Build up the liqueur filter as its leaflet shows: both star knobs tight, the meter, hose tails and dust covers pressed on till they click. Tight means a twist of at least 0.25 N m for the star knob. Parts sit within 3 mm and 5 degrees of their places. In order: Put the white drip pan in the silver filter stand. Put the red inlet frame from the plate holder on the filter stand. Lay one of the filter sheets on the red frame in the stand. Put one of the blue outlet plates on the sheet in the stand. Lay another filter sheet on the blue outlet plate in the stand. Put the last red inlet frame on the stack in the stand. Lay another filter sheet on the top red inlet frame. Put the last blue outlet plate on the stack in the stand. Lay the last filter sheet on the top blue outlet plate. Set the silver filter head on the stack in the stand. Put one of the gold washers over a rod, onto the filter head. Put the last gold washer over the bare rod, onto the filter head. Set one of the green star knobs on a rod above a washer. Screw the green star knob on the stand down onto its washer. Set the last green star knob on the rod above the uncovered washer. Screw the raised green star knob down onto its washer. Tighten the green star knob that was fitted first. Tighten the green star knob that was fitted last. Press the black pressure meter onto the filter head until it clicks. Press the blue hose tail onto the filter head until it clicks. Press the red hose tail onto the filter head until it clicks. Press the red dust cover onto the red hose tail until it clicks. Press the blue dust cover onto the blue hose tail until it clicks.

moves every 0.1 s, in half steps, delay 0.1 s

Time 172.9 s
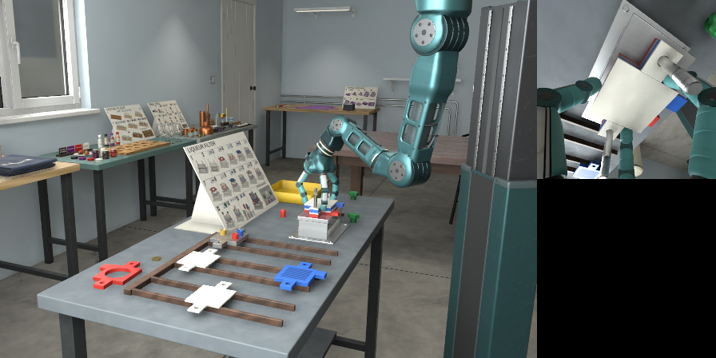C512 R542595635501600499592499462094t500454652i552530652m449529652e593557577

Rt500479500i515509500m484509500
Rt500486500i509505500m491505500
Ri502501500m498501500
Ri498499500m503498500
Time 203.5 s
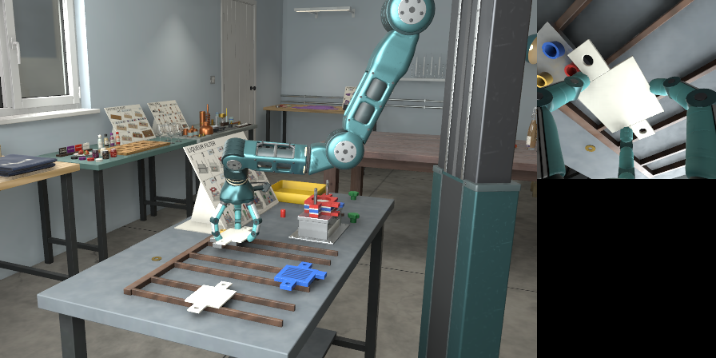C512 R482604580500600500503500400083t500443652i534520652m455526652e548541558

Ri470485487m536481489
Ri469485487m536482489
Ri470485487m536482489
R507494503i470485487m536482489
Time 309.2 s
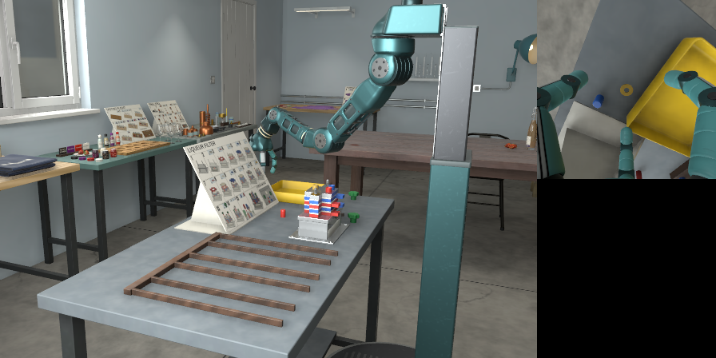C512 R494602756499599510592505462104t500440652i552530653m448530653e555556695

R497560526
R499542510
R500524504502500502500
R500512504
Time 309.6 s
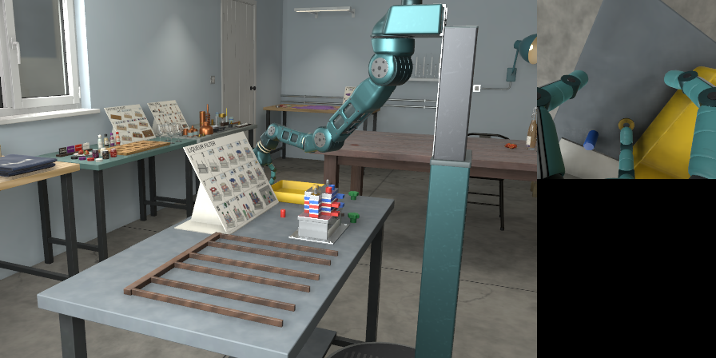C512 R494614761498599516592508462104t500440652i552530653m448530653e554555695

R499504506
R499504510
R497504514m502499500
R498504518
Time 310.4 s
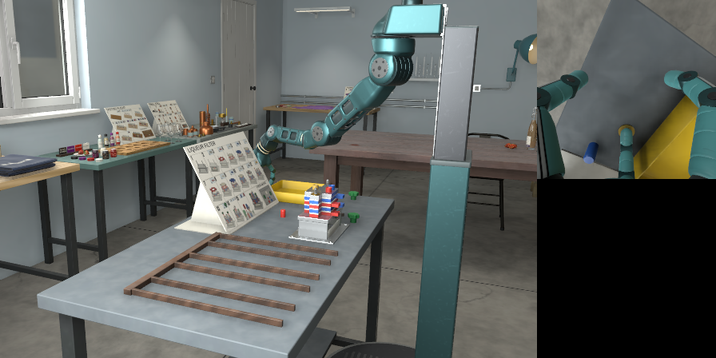C512 R493614766498599516592508462105t500440652i552530653m446531652e552549701

hold
Rm503498501
hold
hold
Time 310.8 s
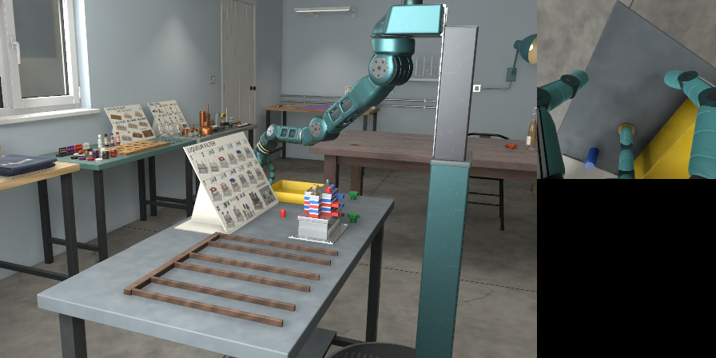C512 R493614768498599516592508462104t500440652i552530653m448530652e551547702

R500500502t500505500i495497500m506497500
R500496502t500511500i490494500m510494500
R498490502t500511500i490494500m510494500
R498488500t500508500i490494498m510494498
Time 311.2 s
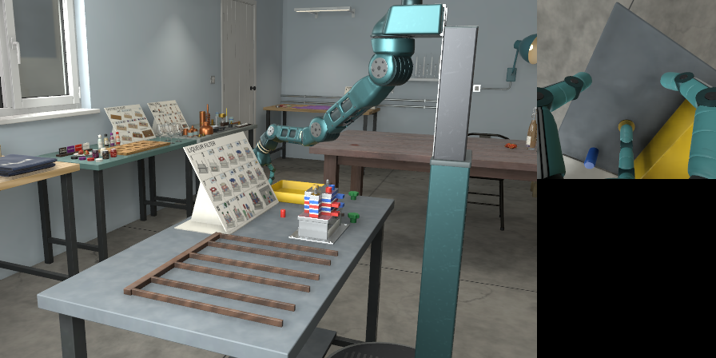C512 R493613769498599516592508462086t500449652i544525653m456525653e552547702

R500486498t500507500i490494493m510494493
R500486498t500511493i490494490m510494489
R500488496t500512489i489494486m511494486
R501490494498500500500t500511486i490494490m510494490
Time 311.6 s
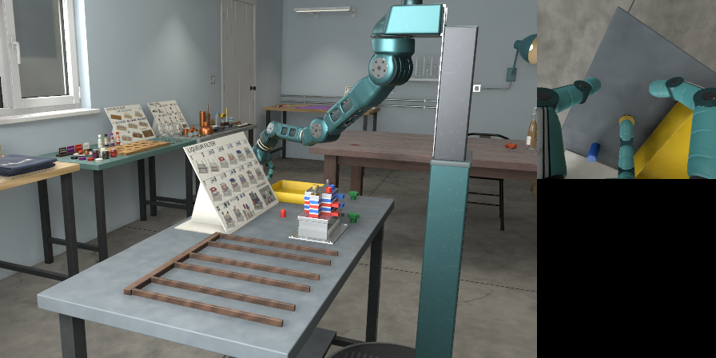C512 R493611768498599517592508462061t500459649i533519645m468519644e552548702

R501492490496500500500t500511490i491495494m509495494
R503494486494500499500i493496498m507496498
R502498482494500499500t500505498
R502500482494500499500t500504500
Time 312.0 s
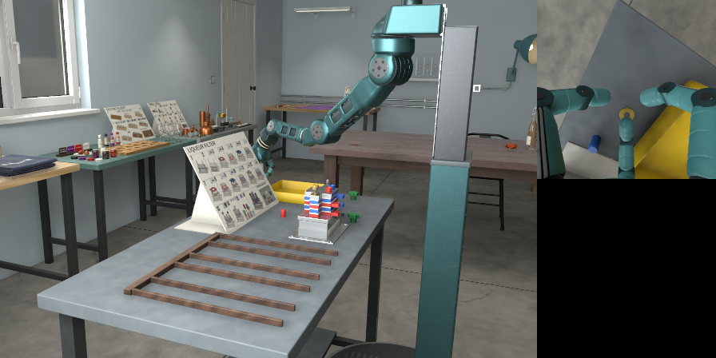C512 R493609766498599514592507462037t500472637i522513637m478513637e552549701

R502502480494500499500t500502501
R502502480492500499500t500501498i494496497m506496497
R504502480492500499500t500502499i499500500m501500500
R502500482494500499500t500504498i496498498m504498498
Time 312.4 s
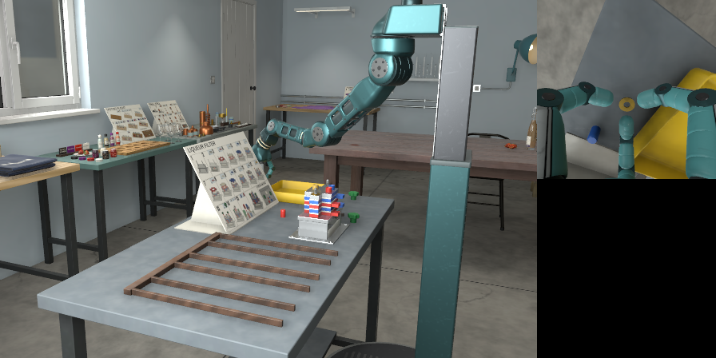C512 R494610761499600508592504462028t500474636i518510635m482510635e553551699

R502502482494500499500t500508497i493496496m507496496
R500500484494500501500t500501501i502501501m498501501
R503502486494500501500
R503502488496500498500
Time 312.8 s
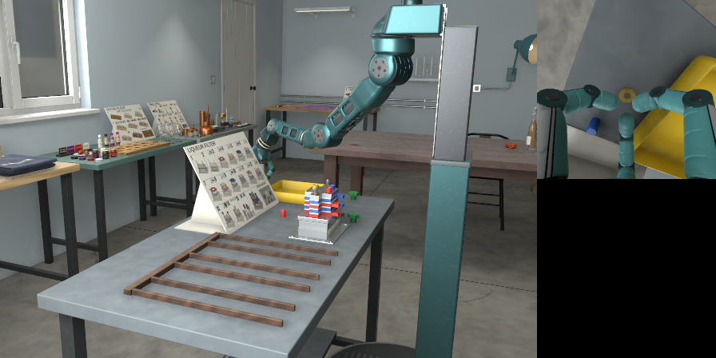C512 R494610757499600504592502462025t500478636i517510635m483510635e554552698

R503500490496500498500
R501500490496500500500
R501500492496500500500
R501500492
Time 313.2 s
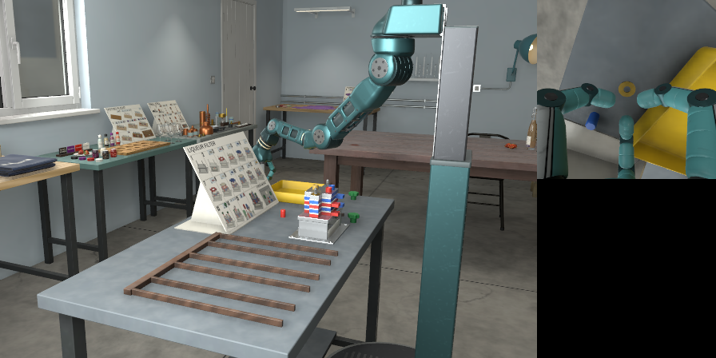C512 R494610755500600502592501462030t500477637i520511636m480511636e554553698

R499500494
R499502494498500498500
hold
hold
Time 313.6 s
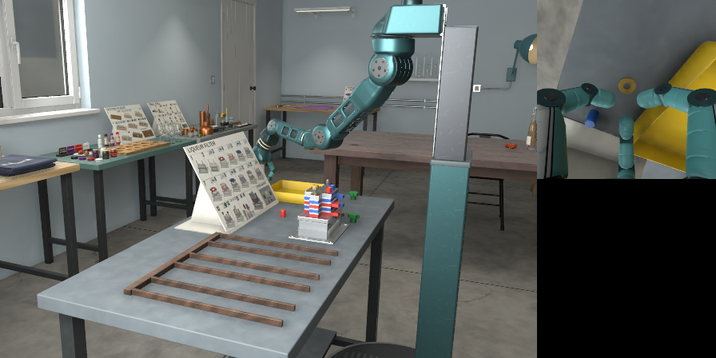C512 R494610754500600500592500462030t500477637i520511636m480511636e554553697

hold
R502520504
R503542506
R503548506
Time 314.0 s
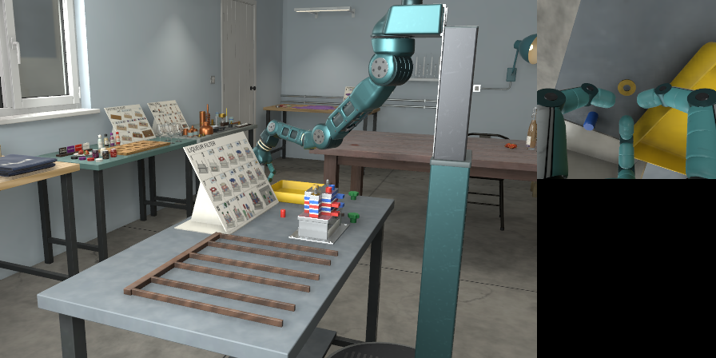C512 R495615755501600500592499462030t500477637i520511636m480511636e553552698

R500540504
R500528500
R500518500
hold
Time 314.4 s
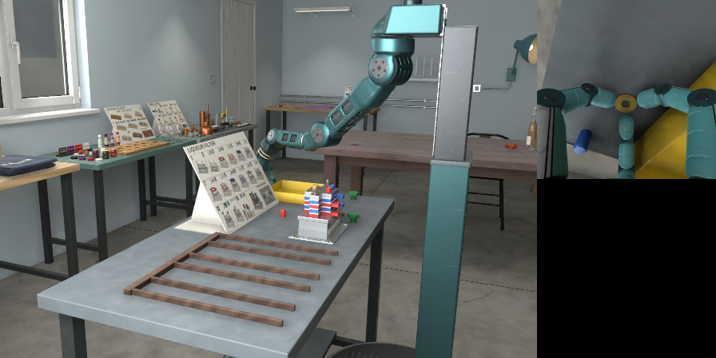C512 R495621755501600500592499462030t500477636i520511636m480511636e553551699

hold
hold
hold
Rt500505500i496498500m504498500
hold
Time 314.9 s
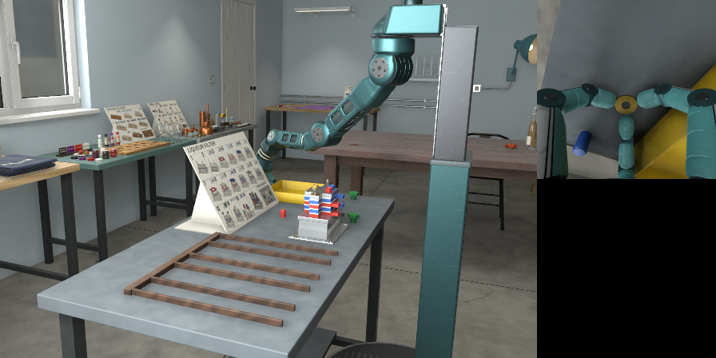C512 R495621755500600500592500462028t500478636i520511636m481511636e553551699

Ri496498500m504498500
Rt500503500i496498500m504498500
Rt500500501i499499500m501499500
Rt500500499i498499498m502499498
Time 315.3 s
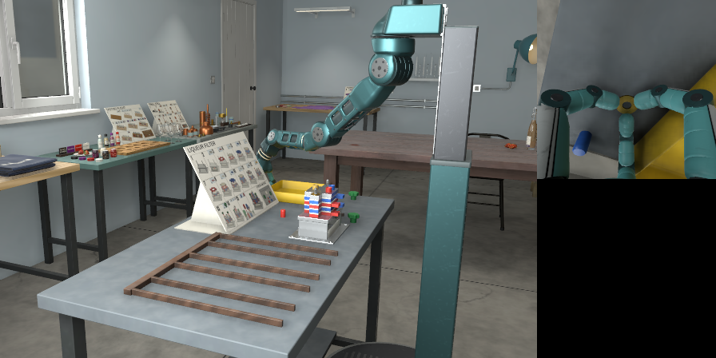C512 R495621755500600500592500462021t500482637i516509637m484509637e553551699

Rt500502498i496498497m504498497
hold
Ri495497498m504497498
hold
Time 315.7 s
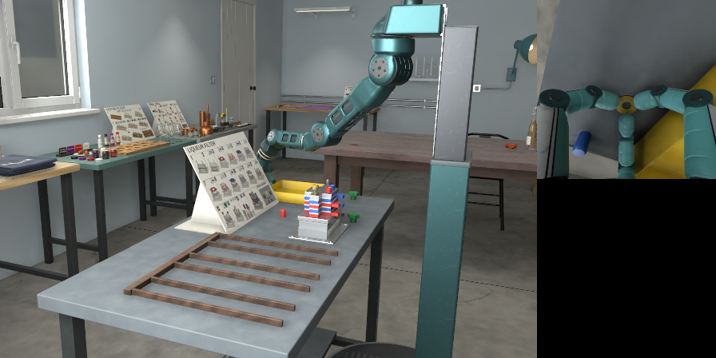C512 R495621755500600500592500462021t500482636i516509636m484509636e553551699

hold
R500494500
R500482498
R504464496
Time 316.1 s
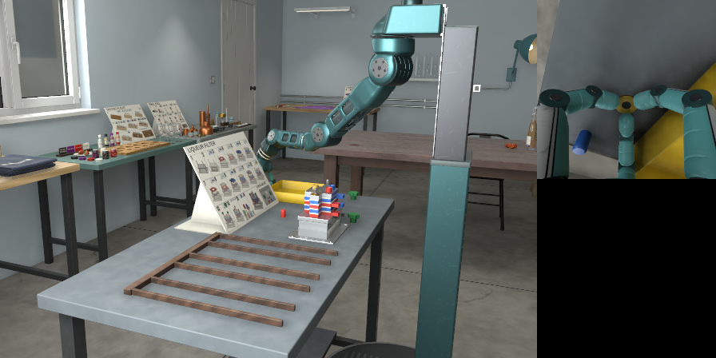C512 R495620755500600500592500462021t500482636i516509637m484509636e553551699

R513450487
R531446469
R545456451
R546492451
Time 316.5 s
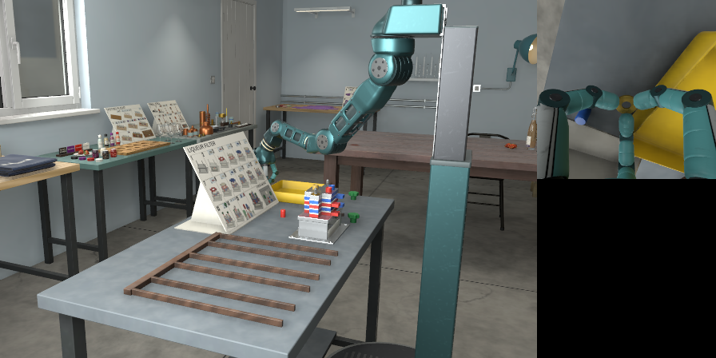C512 R499610750500600500592500462021t500482636i516509637m484509636e557557695

R535528464
R518546482
R507548493
R507550493
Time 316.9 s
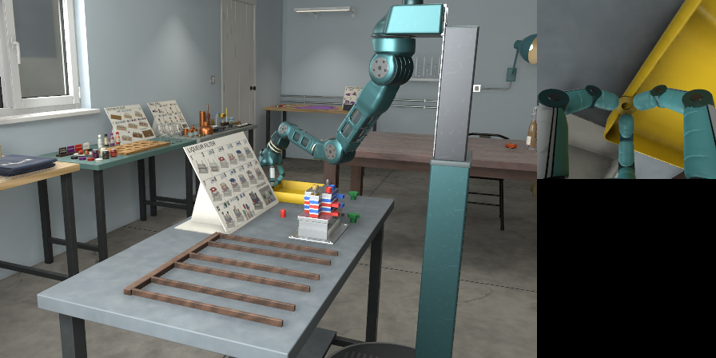C512 R504612745499600502592502462021t500481635i516509635m484509635e563564688

hold
hold
hold
R507542493
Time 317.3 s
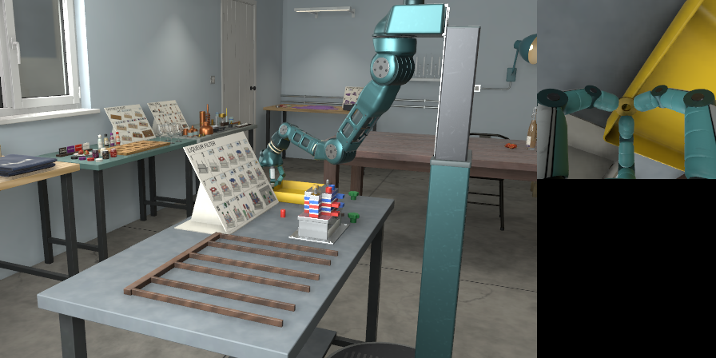C512 R504612745498600502592503462021t500481634i516509633m484510633e563564688

R507534493e505494493
R507520493e505480493
R505504493496500496500e505468493
R505482493e504462496
R506458495e502458498
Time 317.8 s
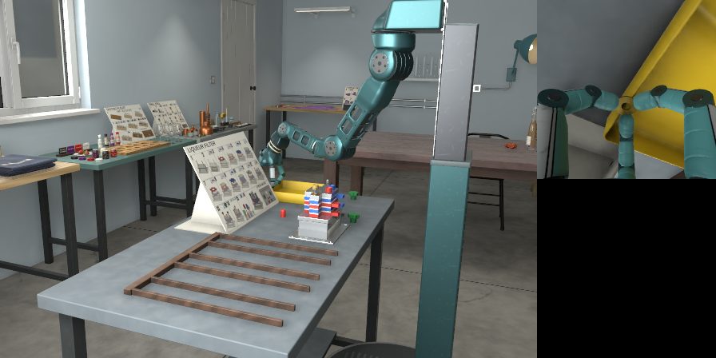C512 R505611744500600500592500462021t500481636i516509636m484509636e564558687

R502448500e500456500
R500454500e500456500
R498460500e498456500
R498458500e500456500
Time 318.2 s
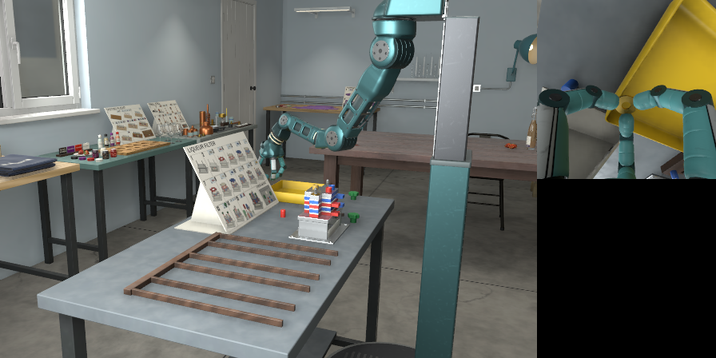C512 R505602744500600500592500462021t500481636i516509636m484509636e564551687

R500458500e500456500
R500456500e500456500
R500458500e500456500
R500456500e500456500
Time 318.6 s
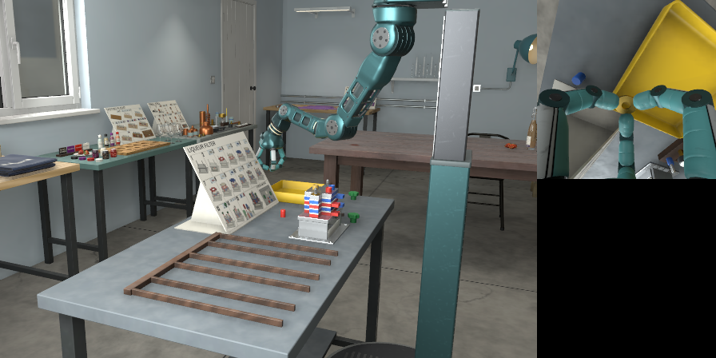C512 R505592744500600500592500462021t500481636i516509636m484509636e564540687

R500456500e500456500
R500458500e500456500
R500458500e500456500
R500458500e500456500
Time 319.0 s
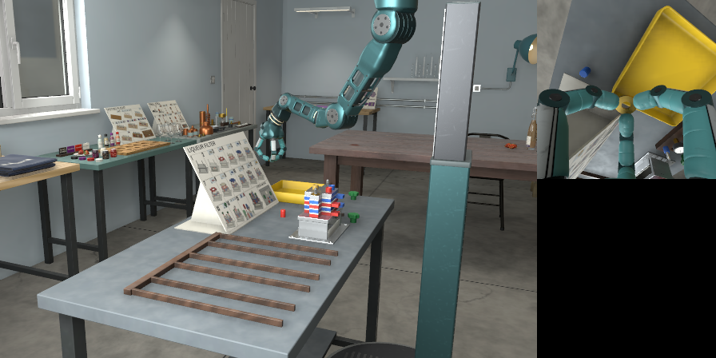C512 R505584744500600500592500462021t500481636i516509636m484509636e564533687

R500462500e500456500
R500474500e500462500
R500486500e500478500
R500496500
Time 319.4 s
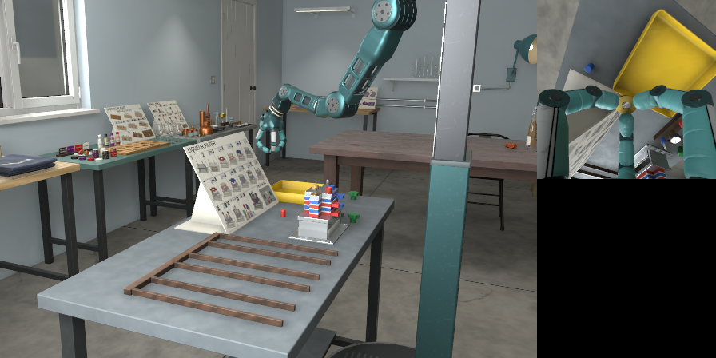C512 R505576744500600500592500462021t500481636i516509636m484509636e564523687

hold
hold
Ri495497497m505497497
hold
B497500504
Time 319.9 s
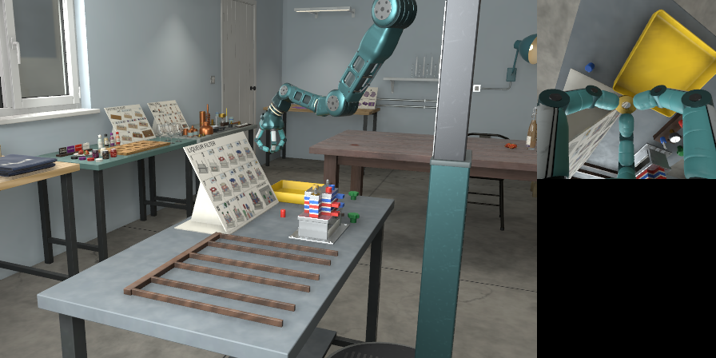C512 R505576744500600500592500462021t500481636i516509636m484509636e564523687

B490500514
B480500527
R502496496 B471499537
R506494494 B463499545
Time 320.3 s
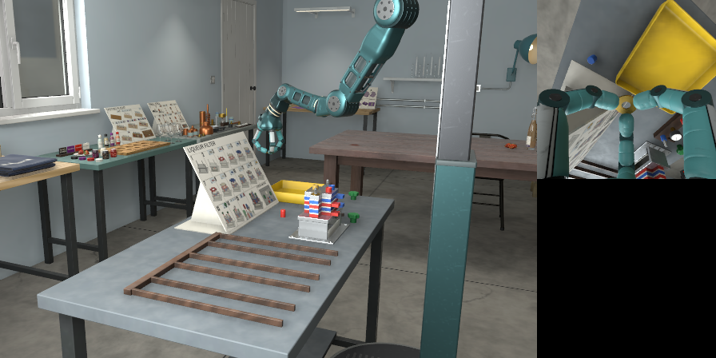C512 R503577735500600500595500468021t500481636i516509636m484509636e567523680

B457499554
R504498498 B452498563
B448497571
B446497574
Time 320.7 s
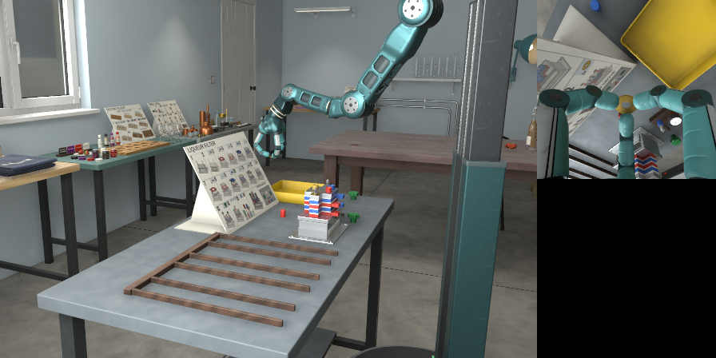C512 R507576708500600500599500486021t500481636i516509636m484509636e580523665

B446497574
B448497573
B451498569
B456498562
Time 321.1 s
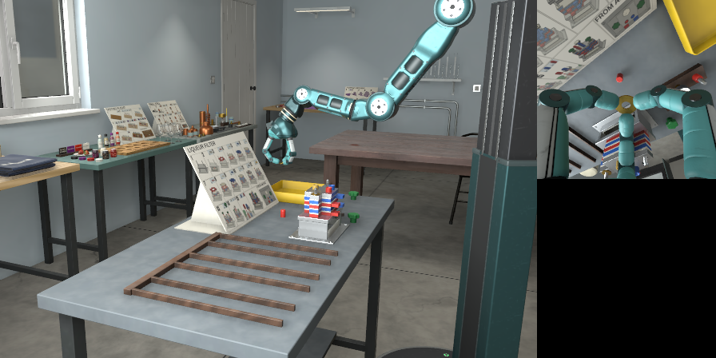C512 R516576680500600500600500505021t500481636i516509636m484509636e593523655

B463499554
B471499543
B479500530
B488500518
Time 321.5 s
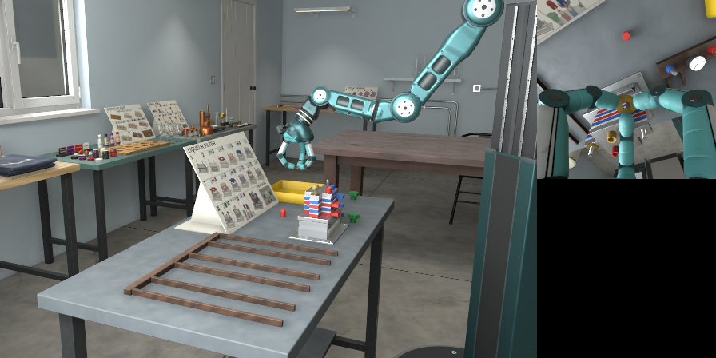C512 R527576660500600500598500521021t500481636i516509636m484509636e608523647

R496502502
hold
hold
hold
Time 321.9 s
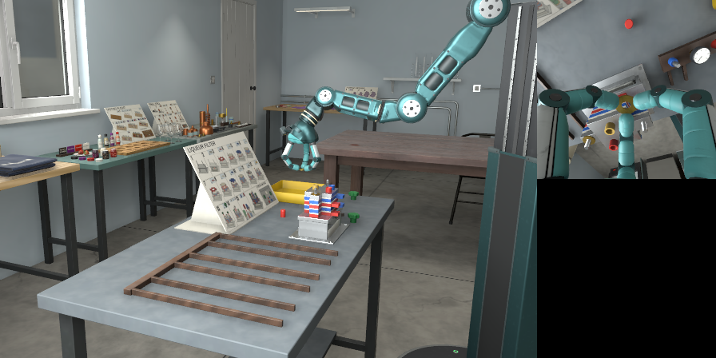C512 R529576657500600500597500524021t500481636i516509636m484509636e610523646

hold
hold
hold
hold
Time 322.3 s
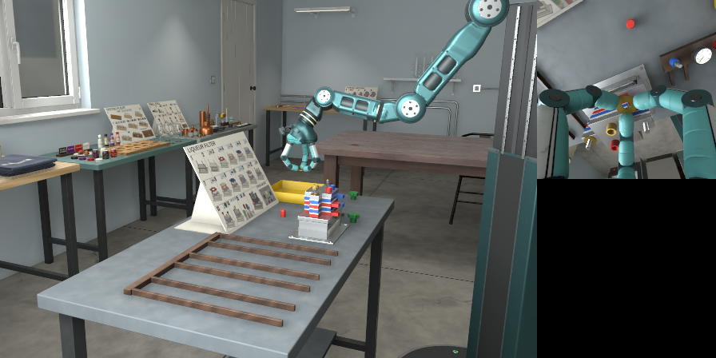C512 R529576657500600500597500524021t500481636i516509636m484509636e610523645

hold
R520504491500496500500
R545508483500490500500
R569512474500486500500
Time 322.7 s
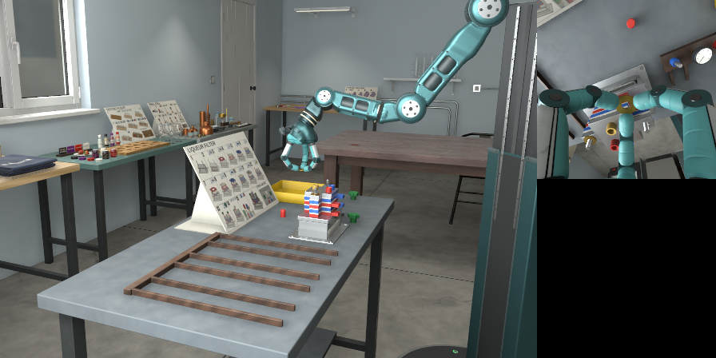C512 R532577655500600500597500526021t500481636i516509636m484509636e614526644

R581512469500484500500
R573516472500484500500
R555518479499488497500
R528512489499494497500
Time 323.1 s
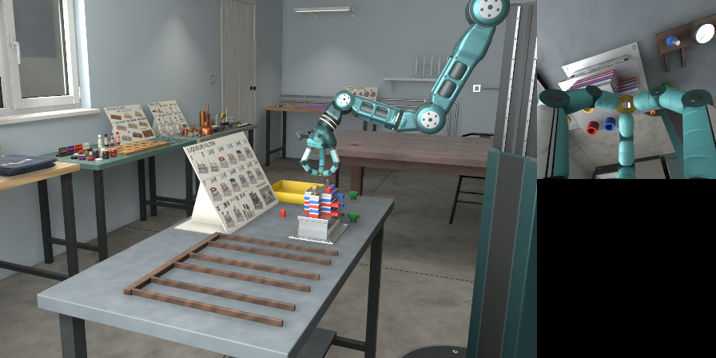C512 R547579650499600500593501537021t500481636i516509636m484509636e628532641

hold
hold
hold
R500500500
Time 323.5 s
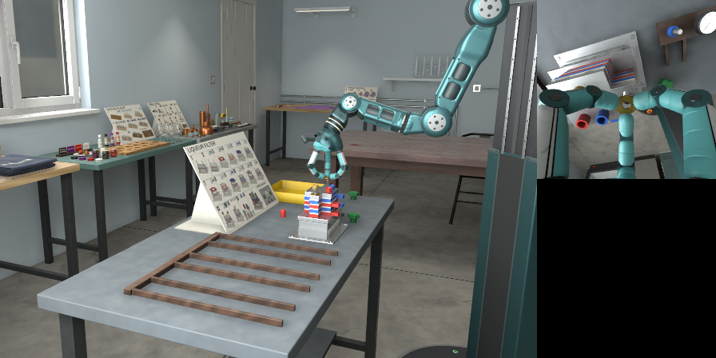C512 R549580649500600500592500538021t500481636i516509636m484509636e629533641

R500504500
R500508500500498500500
R500512500
R500512500
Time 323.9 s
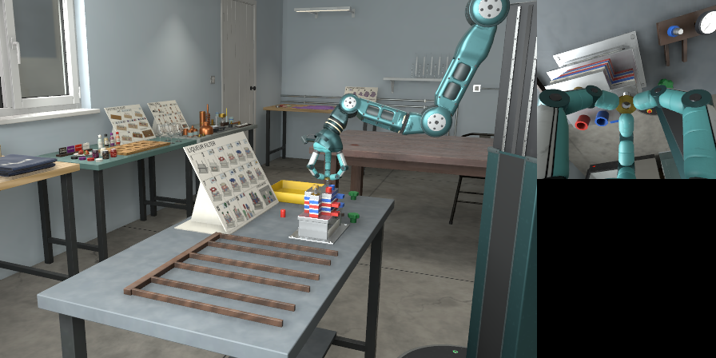C512 R549582649500600500592500539021t500481636i516509636m484509636e629533641

R500512500
R500500500
hold
hold
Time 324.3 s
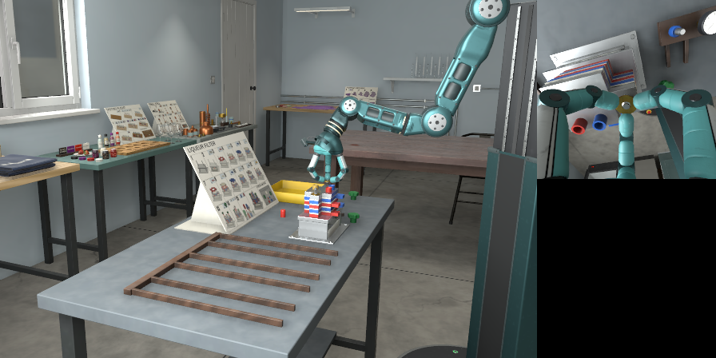C512 R549582649500600500592500539021t500481636i516509636m484509636e629533641

hold
hold
hold
R500492500
R500484500
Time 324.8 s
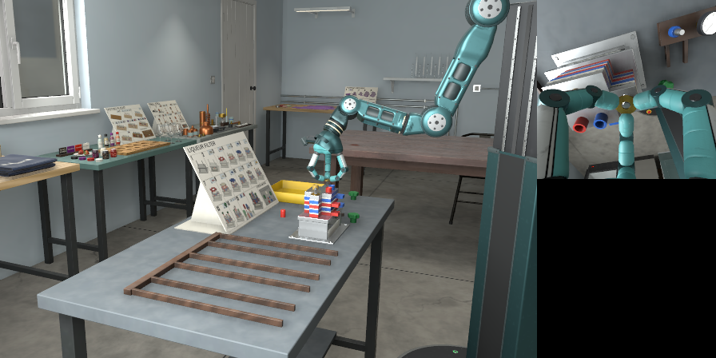C512 R549582649500600500592500539021t500481636i516509636m484509636e629533641

hold
hold
R500500500
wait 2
R500504500
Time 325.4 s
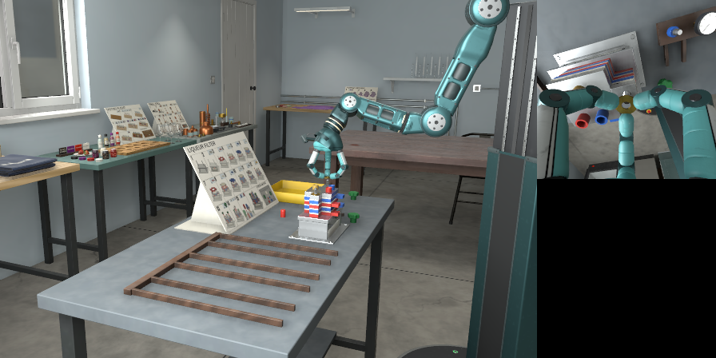C512 R549580649500600500592500539021t500481636i516509636m484509636e629533641

R500508500
R500512500
R500512500
R500512500
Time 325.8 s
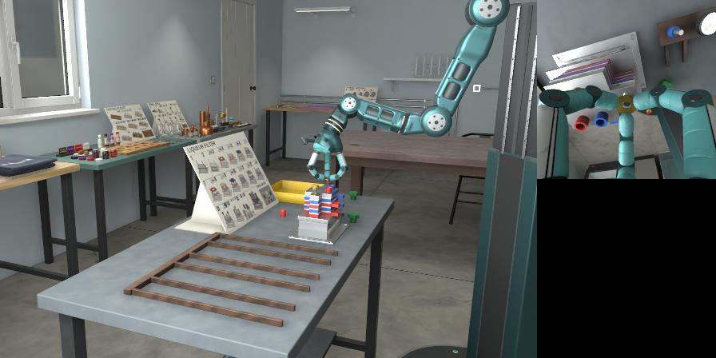C512 R549582649501600500592500539021t500481636i516509636m484509636e629533641

R500512500501500503500
R498500499500500500500
R498492499t500502500i495497496m506497496
hold
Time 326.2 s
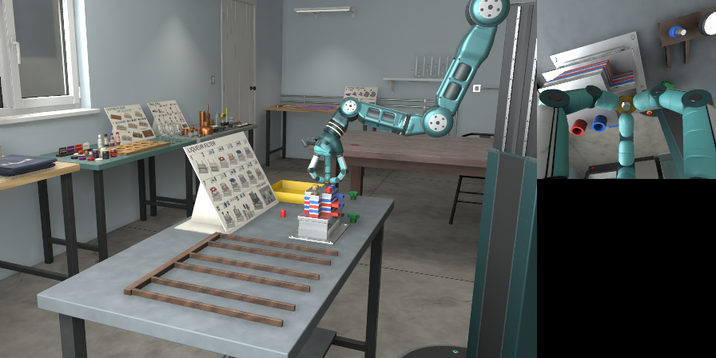C512 R549583649500600500592500539021t500481636i516509636m484509636e629533641

hold
hold
hold
R500490500
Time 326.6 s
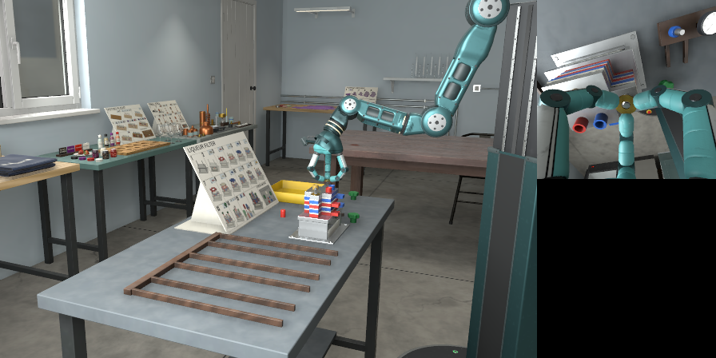C512 R549582649500600500592500539021t500481637i516509636m484509636e629533641

R500484500
R500488500
hold
hold
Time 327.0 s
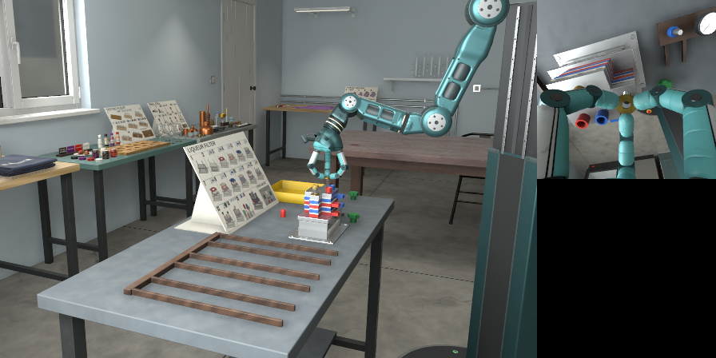C512 R549580649500600500592500539021t500481637i516509636m484509636e629533641

hold
R499502502
R501506503501500503500
R501510503
R502512501
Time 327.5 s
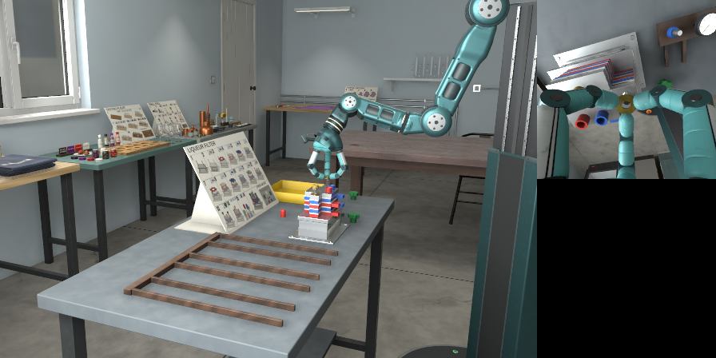C512 R549581649499600500592501539021t500481637i516509636m484509636e629533641

R500512500
R500512500500498500500
R500500500500500500500t500503498m505498498
hold
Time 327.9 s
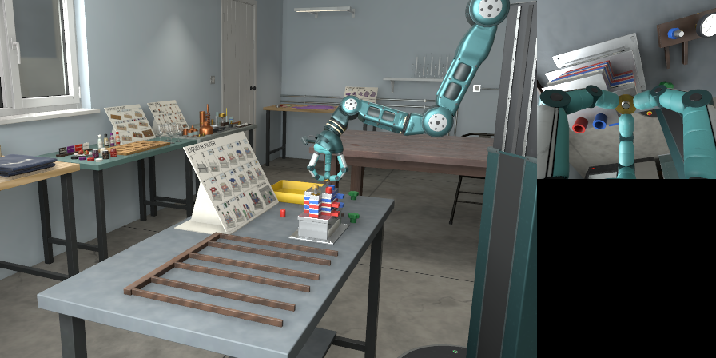C512 R549582649499600500592501539021t500481637i516509636m484509634e630533641

hold
hold
hold
hold
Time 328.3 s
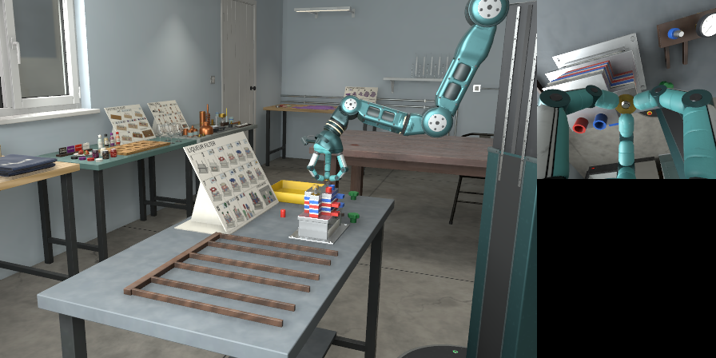C512 R549582649499600500592501539021t500481637i516509636m484509635e630533641

hold
R500494500500498500500
R500486500
hold
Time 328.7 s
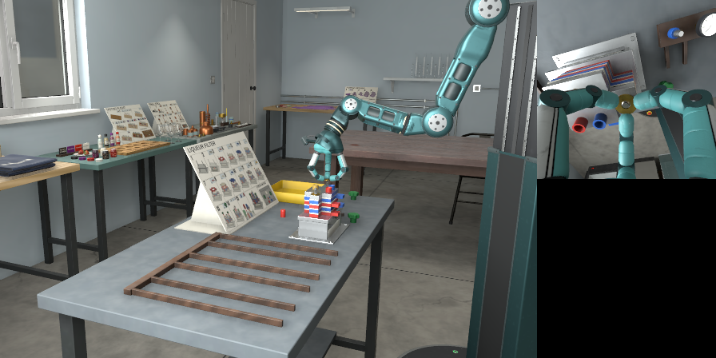C512 R549581649499600500592501540021t500481637i516509636m484509635e630533641

hold
hold
R500502500499500497500t500503497m504498498
R502506501499498497500
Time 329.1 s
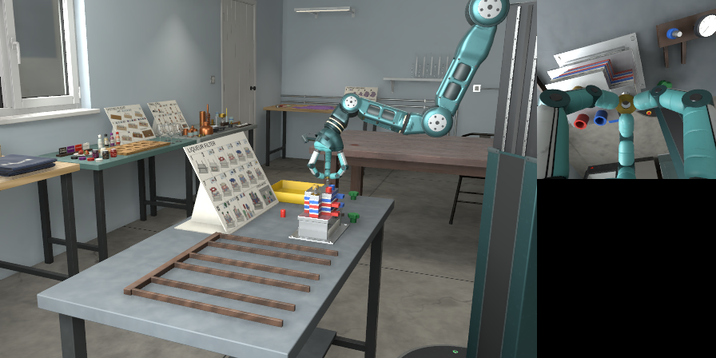C512 R549581649500600500592500540021t500481637i516509636m484509635e629533641

R502510501
R502510501
R501510498
R501512498
